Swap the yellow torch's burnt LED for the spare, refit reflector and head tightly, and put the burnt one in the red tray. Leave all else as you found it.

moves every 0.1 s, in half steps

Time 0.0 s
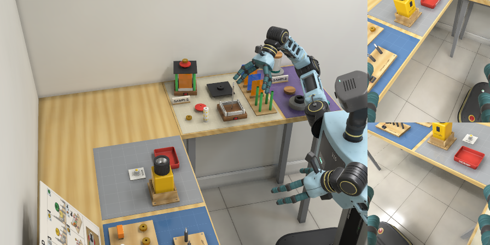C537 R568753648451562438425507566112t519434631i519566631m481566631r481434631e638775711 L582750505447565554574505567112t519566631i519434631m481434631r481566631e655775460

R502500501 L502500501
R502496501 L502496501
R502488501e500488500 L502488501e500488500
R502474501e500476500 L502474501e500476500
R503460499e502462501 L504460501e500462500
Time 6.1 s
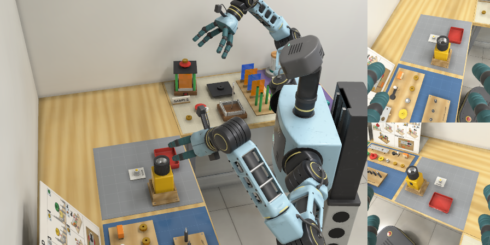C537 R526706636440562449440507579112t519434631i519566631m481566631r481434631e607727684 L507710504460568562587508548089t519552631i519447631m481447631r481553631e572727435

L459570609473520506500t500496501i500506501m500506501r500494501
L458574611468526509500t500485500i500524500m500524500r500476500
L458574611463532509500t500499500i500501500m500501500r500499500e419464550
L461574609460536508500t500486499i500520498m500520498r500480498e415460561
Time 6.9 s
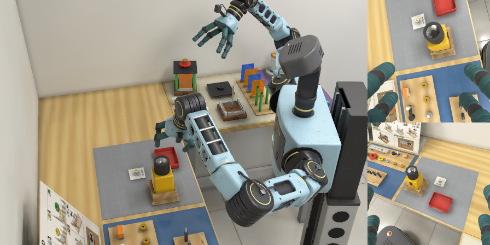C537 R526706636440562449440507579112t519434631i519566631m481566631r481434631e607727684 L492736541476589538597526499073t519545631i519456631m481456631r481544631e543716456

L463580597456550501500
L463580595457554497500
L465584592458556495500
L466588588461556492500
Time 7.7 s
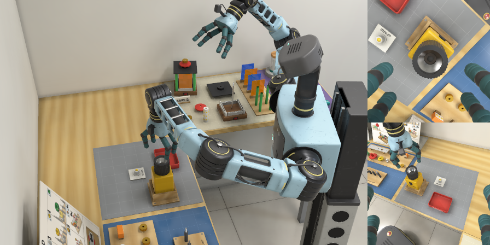C537 R526706636440562449440507579112t519434631i519566631m481566631r481434631e607727684 L481768569499600503577502436074t519545631i519455631m481455631r481545631e524721502

L494568519490516497500
L498540506
hold
hold
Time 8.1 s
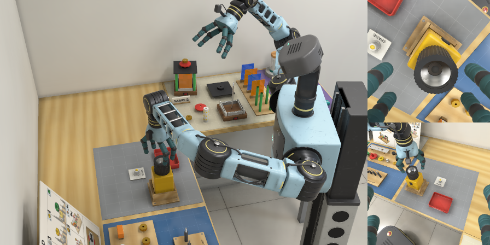C537 R526706636440562449440507579112t519434631i519566631m481566631r481434631e607727684 L480775571501600500574499433074t519545631i519455631m481455631r481545631e523725507

hold
hold
hold
hold
L504498495
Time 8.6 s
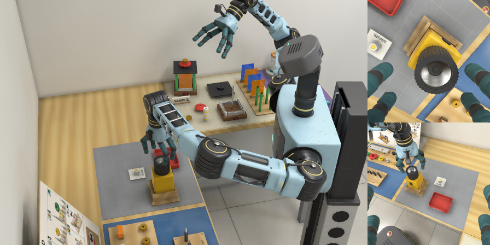C537 R526706636440562449440507579112t519434631i519566631m481566631r481434631e607727684 L480775571500600500574500433074t519545631i519455631m481455631r481545631e523725507

hold
hold
hold
L513518494t500494500i500505500m500505500r500495500e499500489
L521540488t500488500i500511500m500511500r500489500
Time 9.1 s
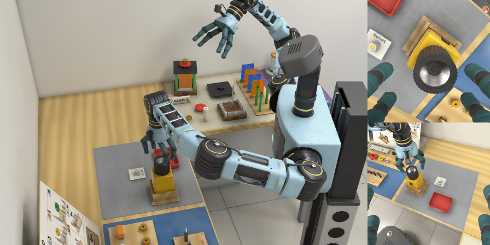C537 R526706636440562449440507579112t519434631i519566631m481566631r481434631e607727684 L481776571500600500574500433072t519544631i519455631m481455631r481545631e523725506

L519550487t500488500i500511500m500511500r500489500
L509546490t500488500i500511500m500511500r500489500
L503532497t500495500i500511500m500511500r500489500
L501518498t500495500i500505500m500505500r500495500
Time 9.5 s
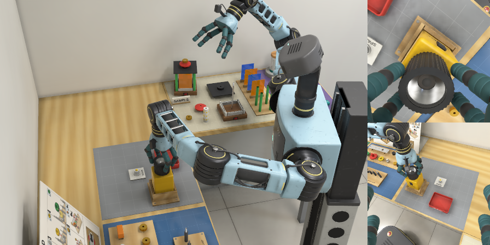C537 R526706636440562449440507579112t519434631i519566631m481566631r481434631e607727684 L483784569500600500574500433045t519530631i519468632m481468632r481531632e522728503

Lt500496500i500501500m500500499r500495500
L503502497500498500500t500493498i500512497m500512497r500489497
Lt500484495i500528491m500528491r500474491
L503500497500488500500t500476491i500540482m500540483r500463483
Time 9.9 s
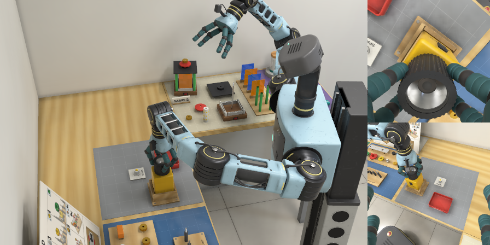C537 R526706636440562449440507579112t519434631i519566631m481566631r481434631e607727684 L483785569500600500575500433038t519525630i519472631m481471631r481526631e522728503

L503498497500448500500t500479493i500535485m500536485r500467486
L503498497500402500500t500482494i500531488m500532488r500470488
L503498497500368500500t500485495i500528490m500529490r500473490
L503498497500356500500t499486496i500525491m500526491r500476491
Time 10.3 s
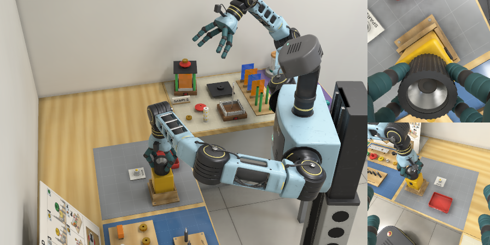C537 R526706636440562449440507579112t519434631i519566631m481566631r481434631e607727684 L482785570500600500596500474036t519525630i519473631m481472631r481526631e522727504

L504498495500352500500t499488496i500524492m500524492r500477492e505482506
L504498495500352500500t499488497i500523493m500523493r500478493
L504498495500352500500i500522493r500479493
L503498497500352500500i500523492m500524492r500478492
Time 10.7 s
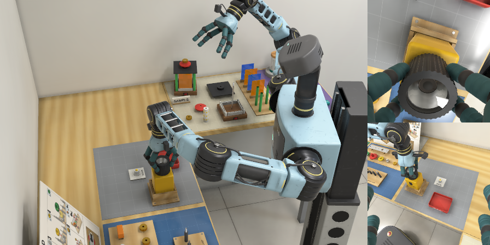C537 R526706636440562449440507579112t519434631i519566631m481566631r481434631e607727684 L482785569500600500581500558037t519525630i519473631m481472631r481526631e523725504

L503498497499352502500
L505498497499352502500
L505498497500352500500
L505498497500352500500
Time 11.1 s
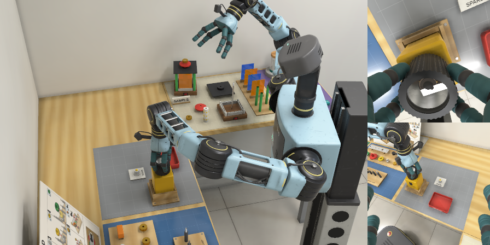C537 R526706636440562449440507579112t519434631i519566631m481566631r481434631e607727684 L482785569500600500517500599037t519525630i519473631m481472631r481527631e523723504

L505498497500352500500t500486496i500524492m500525492r500476492
L505498497498352499500e506482513
L505498497498354499500
L505498497498354499500
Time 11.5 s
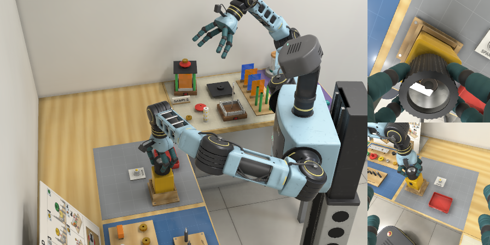C537 R526706636440562449440507579112t519434631i519566631m481566631r481434631e607727684 L482785569500600500426500567036t519526630i519473631m481472631r481527631e524720505

L505498497500352500500
L505498497500352500500
L505498497500354500500
L505498497500354500500e510478516
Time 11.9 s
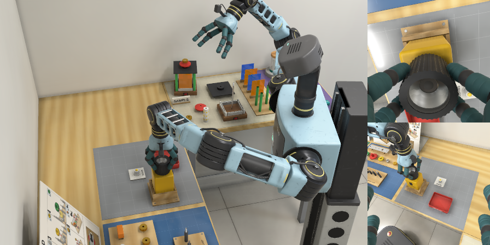C537 R526706636440562449440507579112t519434631i519566631m481566631r481434631e607727684 L482785569500600500401500484036t519526630i519473631m481472631r481527631e525717506

L505498497500354500500
L503498497501354498500
L503498497501354498500
L503498497500354500500t499487496i501522492m501523492r501476492
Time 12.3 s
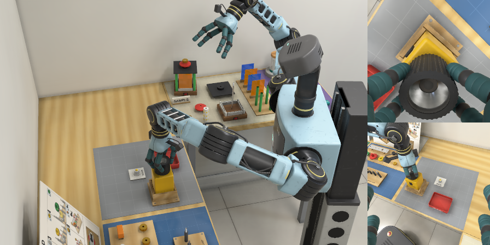C537 R526706636440562449440507579112t519434631i519566631m481566631r481434631e607727684 L483785569500600500450500413036t519525630i519473631m481472631r481527631e527713509

L503498497500354500500
L503498497500362500500
L503498497500402500500t499486496i501523492m501525492r501475491
Li501524492m501526492r501475491
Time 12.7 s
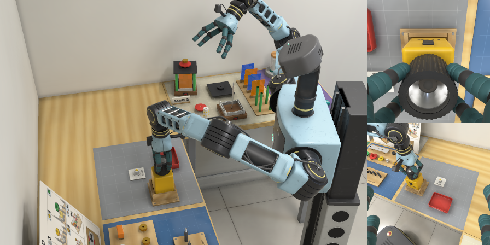C537 R526706636440562449440507579112t519434631i519566631m481566631r481434631e607727684 L483785569500600500528500404036t519525630i519473631m481472631r481527631e529710511

hold
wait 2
L503498497t500489497i501519494m501520494r501481494
L503498497500502500500t500496500i500506499m500507499r500493499
Lt500501500i500499500m500499500r500501500
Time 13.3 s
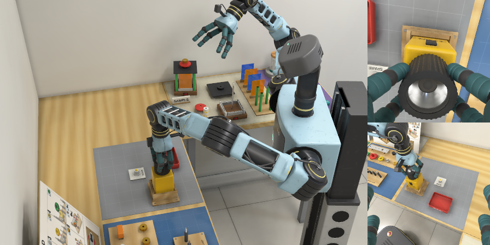C537 R526706636440562449440507579112t519434631i519566631m481566631r481434631e607727684 L483785569500600500534500406038t519526630i519472631m481471631r481527631e529709511

L503498497500512500500t500503500i500497500m500497500r500503500
L503498497500552500500t500505500i500496500m500496500r500505500
L503498499500598500500t500508500i500495500m500495500r500507500
L503500499500630500500r500505500e490518491
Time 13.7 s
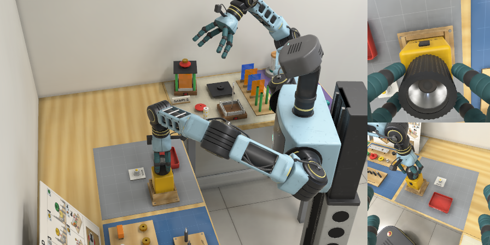C537 R526706636440562449440507579112t519434631i519566631m481566631r481434631e607727684 L483784569500600500498500400049t519533630i519467631m481466631r481533631e529711510

L501500498500642500500m500498500
L501500498500644500500t500501501
L503498499500646500500
L503498499500646500500
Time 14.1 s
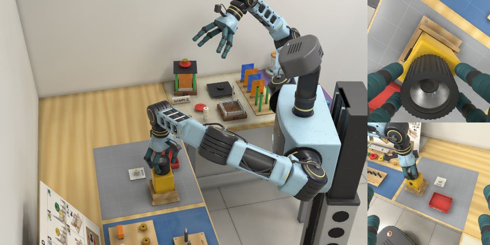C537 R526706636440562449440507579112t519434631i519566631m481566631r481434631e607727684 L483784569500600500422500438053t519535631i519466631m481465631r481534631e527714508

L503500499500646500500
L501500498500644500500
L501500496500644500500
L501498496500644500500e495514496
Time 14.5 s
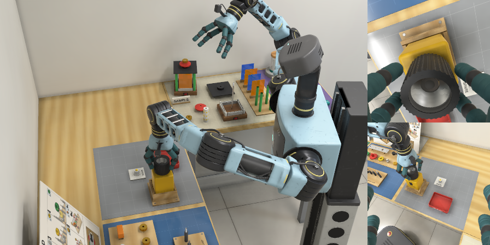C537 R526706636440562449440507579112t519434631i519566631m481566631r481434631e607727684 L483785569500600500402500521053t519535631i519465631m481465631r481535631e525718506

L503498497500644500500
L503498499500644500500
L503500499500644500500
L503500499500646500500
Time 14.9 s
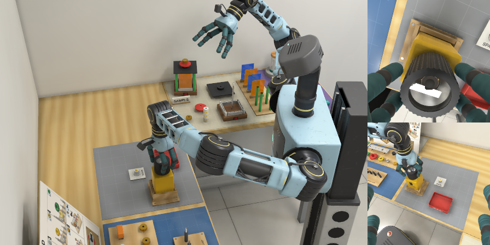C537 R526706636440562449440507579112t519434631i519566631m481566631r481434631e607727684 L483785569500600499453501588053t519535631i519465631m481465631r481535631e524721505

L503500499500646500500
L501498498500644500500
L503498497500644500500
L503498497501644498500
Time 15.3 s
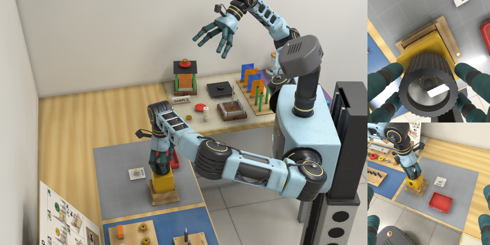C537 R526706636440562449440507579112t519434631i519566631m481566631r481434631e607727684 L483784569500600499539501592053t519535631i519465631m481465631r481535631e523724505

L503500497501646498500e498510499
L503500499501646498500
L501500498502636501500
L501498498502596501500
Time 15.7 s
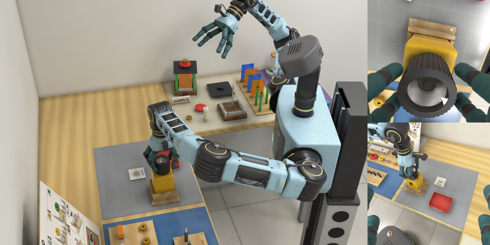C537 R526706636440562449440507579112t519434631i519566631m481566631r481434631e607727684 L483785569500600500595500532053t519535631i519465631m481465631r481535631e523726504

hold
hold
L503500499500502500500
hold
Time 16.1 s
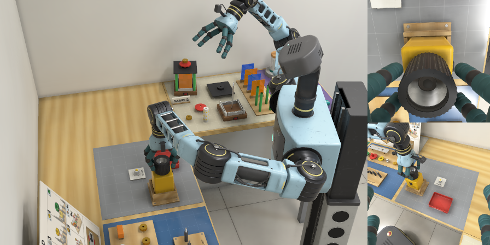C537 R526706636440562449440507579112t519434631i519566631m481566631r481434631e607727684 L483785569500600500598500519053t519535631i519465631m481465631r481535631e523726504

Lt500495500i500505500m500505500r500495500
L503498497500498500500
Lt500495500i500505500m500505500r500495500
L501498496500496500500t500495500i500505500m500505500r500495500
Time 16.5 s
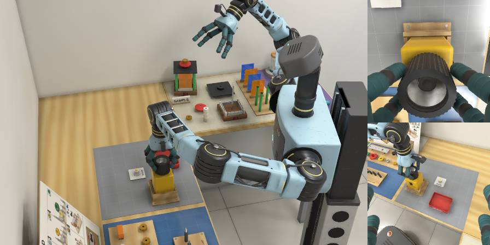C537 R526706636440562449440507579112t519434631i519566631m481566631r481434631e607727684 L483785569500600500598500520044t519529631i519469631m481469631r481530631e523726504

L501500498500488500500i500499500m500505500r500495500
L503500499500448500500t500497499i500505499m500505499r500495499
L503498497500404500500t500488496i500520495m500519495r500482495
L503498497500370500500t500479492i500533488m500531488r500470488
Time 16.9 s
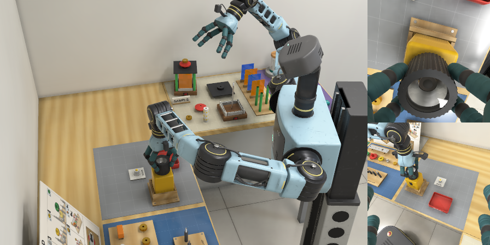C537 R526706636440562449440507579112t519434631i519566631m481566631r481434631e607727684 L483785569500600500584500554038t519526630i519472631m481473631r481526630e523726504

L503498497500358500500t500479492i500534486m500533486r500469487
L503498497499356502500t499481494i500531488m500529489r500472489e505482506
L503496497499356502500t499483495i500528490m500527490r500475491
L503496497500354500500t499484495i500526491m500525491r500476491
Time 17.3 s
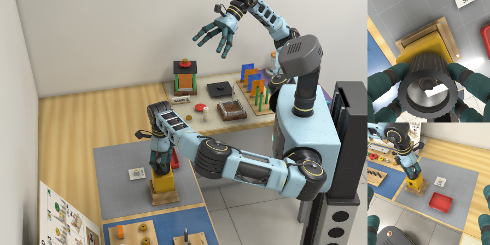C537 R526706636440562449440507579112t519434631i519566631m481566631r481434631e607727684 L483785569500600500524500597037t519526630i519472631m481473630r481525630e523723504

L503496497500354500500t499485496i500525492m500524492r500477492
L503498497500354500500r500478493
L503498497500356500500i500524492m500523493
L503498497500356500500t499485496r500479493e507480511
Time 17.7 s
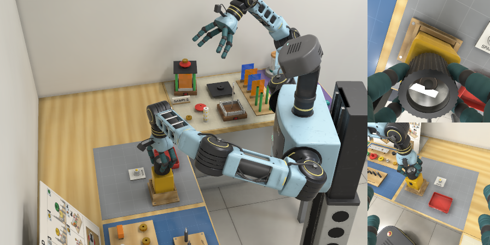C537 R526706636440562449440507579112t519434631i519566631m481566631r481434631e607727684 L482785570500600500432500573037t519526630i519473631m481473630r481525630e524721505

L506498495500356500500
L506498495498354499500t500486496i500523493m500522493
L505498497498354499500i500522493m500521493
L505498497498354499500
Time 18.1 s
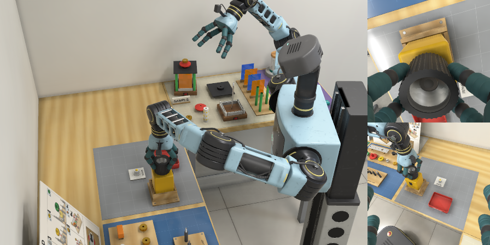C537 R526706636440562449440507579112t519434631i519566631m481566631r481434631e607727684 L482785570500600500400500493037t519526630i519473631m481474630r481526630e525717506

L505498497500356500500t499485496i500522493m500522493r500478493
L506498495500356500500
L506498495500356500500
L505498497500354500500e513478519
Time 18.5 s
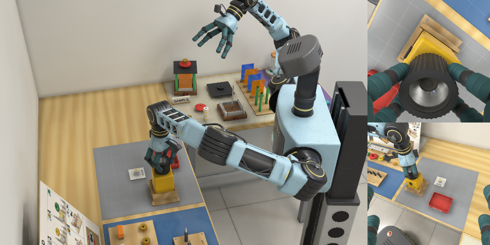C537 R526706636440562449440507579112t519434631i519566631m481566631r481434631e607727684 L482784569500600500441500419037t519526630i519473631m481474630r481526630e527714508

L505498497500354500500
L505498497500356500500
L505498497501364498500
L505498497500404500500
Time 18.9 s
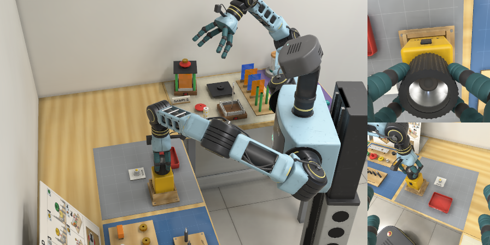C537 R526706636440562449440507579112t519434631i519566631m481566631r481434631e607727684 L482784569500600500522500403037t519526630i519473631m481473631r481526630e529710511

L505498497500450500500
hold
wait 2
Lt500489497i500517495m500516495r500484495
L505498497502504501500t500496499i500506499m500506499r500494499
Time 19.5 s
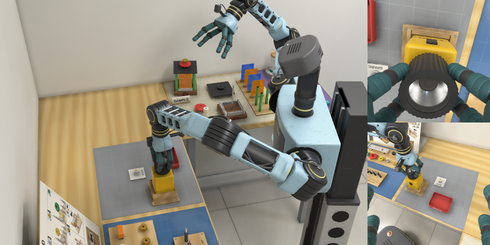C537 R526706636440562449440507579112t519434631i519566631m481566631r481434631e607727684 L482784569500600500535500406038t519526630i519473631m481473631r481526630e530709512

Lt500501500i500499500m500499500r500501500
L505498497500512500500t500503500i500497500m500497500r500503500
L504498499501552498500t500505500i500496500m500496500r500505500
L504498499501598498500t500507500i500495500m500494500r500508500
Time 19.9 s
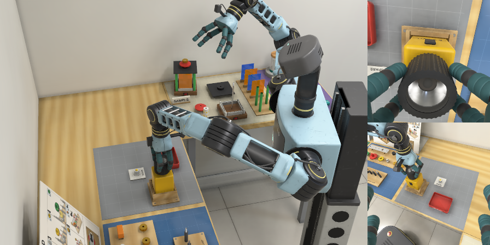C537 R526706636440562449440507579112t519434631i519566631m481566631r481434631e607727684 L483784569500600500531500405043t519529630i519469631m481470631r481528631e529710511

L503498499500632500500m500494500
L501500496500642500500i500498500m500497500r500504500
L501500498500646500500r500501500
L501500498500644500500
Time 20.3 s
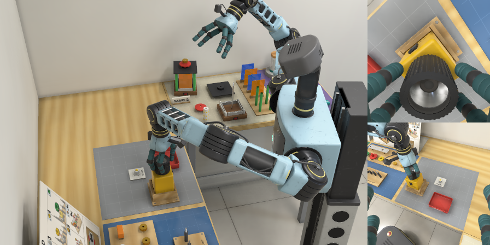C537 R526706636440562449440507579112t519434631i519566631m481566631r481434631e607727684 L483784569500600500447500415053t519535630i519466631m481465631r481535631e527714508

L503498499500644500500
L503500497500644500500e494516494
L503500497500646500500
L501500496502646501500
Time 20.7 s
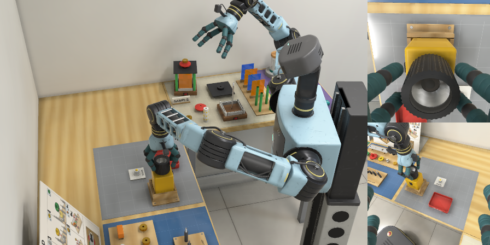C537 R526706636440562449440507579112t519434631i519566631m481566631r481434631e607727684 L483784569501600500401501488053t519535630i519466631m481465631r481535631e526717507

L503498499502644501500
L503500499500644500500
L503498499499644502500
L501498498500644500500
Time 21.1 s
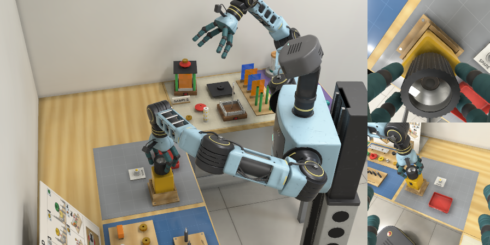C537 R526706636440562449440507579112t519434631i519566631m481566631r481434631e607727684 L483784569501600500427501569053t519535630i519466631m481465631r481535631e524720506

L501498496502644501500
L501500496500646500500
L503500497502646501500e497510497
L503500499500646500500
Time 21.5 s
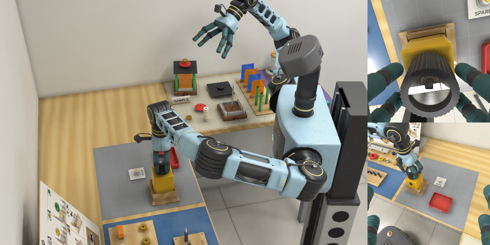C537 R526706636440562449440507579112t519434631i519566631m481566631r481434631e607727684 L483784569500600500496500600053t519535630i519466631m481465631r481535631e523723504

L503498499500644500500
L503498499500636500500
L503498499500596500500
hold
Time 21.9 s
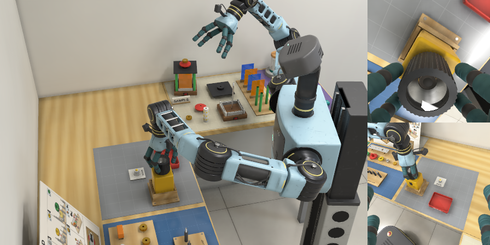C537 R526706636440562449440507579112t519434631i519566631m481566631r481434631e607727684 L483784569500600499576500565053t519535630i519466631m481465631r481535631e523725504

hold
L501500498502502501500
hold
hold
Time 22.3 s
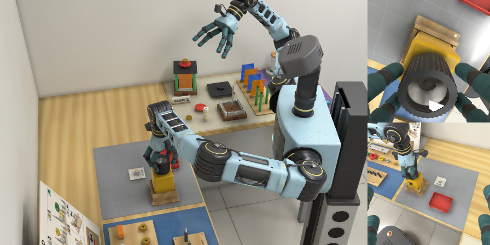C537 R526706636440562449440507579112t519434631i519566631m481566631r481434631e607727684 L483784569500600500580500559053t519535630i519466631m481465631r481535631e523725504

L503498497t499495500i500505500m500505500r500495500
L503498497500498500500
L503498497500496500500i500505500m500505500r500495500
L503498499500488500500t500496500i500505500m500505500r500495500
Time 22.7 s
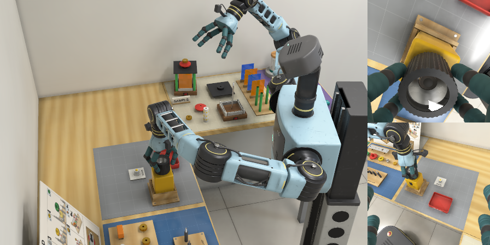C537 R526706636440562449440507579112t519434631i519566631m481566631r481434631e607727684 L483784569500600500580500560045t518530631i519469631m481469631r481531631e523725504

L503498499500448500500t500496500i500499500m500505500r500496500
L503498499500404500500t500495500i500509499m500508499r500492499
L503498497500370500500t500483495i500529490m500527491r500474491
L503498497500358500500t500472489i500544478m500542479r500460480e504484508
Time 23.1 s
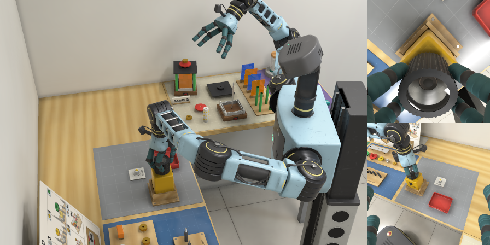C537 R526706636440562449440507579112t519434631i519566631m481566631r481434631e607727684 L483784569500600500544500590039t518527631i519472631m481473631r481526630e523724504

L503498497500356500500i500541479
L503498497500356500500t500477491i500536483m500534484r500466484
L503498497499356502500t500480493i500532486m500530487r500470487
L503498497500354500500t499482494i500529488m500527489r500472489
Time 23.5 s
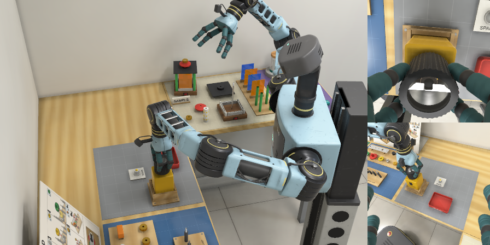C537 R526706636440562449440507579112t519434631i519566631m481566631r481434631e607727684 L483784569500600500459500591037t519526630i519473630m481475630r481525630e524721505

L503498497500354500500t499484495i500527490m500525490r500474490
L503498497500354500500m500524491r500475491e507480511
L503498497500356500500i500526491
L504498495500356500500i500527490m500525491r500474490
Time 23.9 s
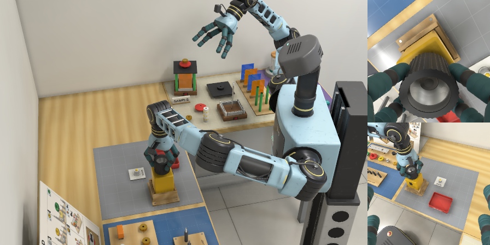C537 R526706636440562449440507579112t519434631i519566631m481566631r481434631e607727684 L482784570500600500404500526038t519527630i519473630m481475630r481526630e525718506

L504498495500356500500
L504498495500354500500
L505498497498354499500
L505498497498354499500
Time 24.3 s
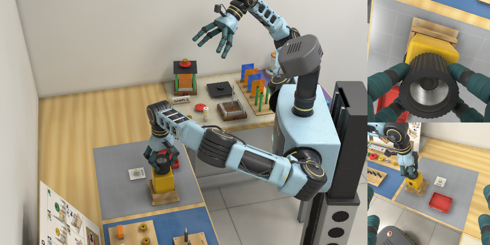C537 R526706636440562449440507579112t519434631i519566631m481566631r481434631e607727684 L482784569500600500418500442038t519527630i519473630m481475630r481526630e526715507

L505498497500356500500e513478519
L505498497500356500500
L506498495500356500500
L506498495500362500500
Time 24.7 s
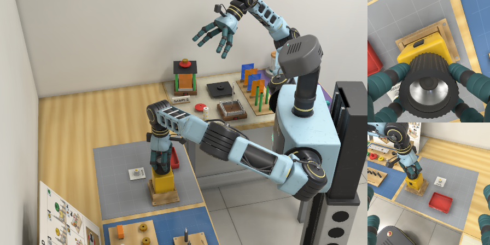C537 R526706636440562449440507579112t519434631i519566631m481566631r481434631e607727684 L482784569500600500492500400037t519527630i519473630m481474630r481526630e528711510

L505498497500404500500
L505498497500450500500
hold
hold
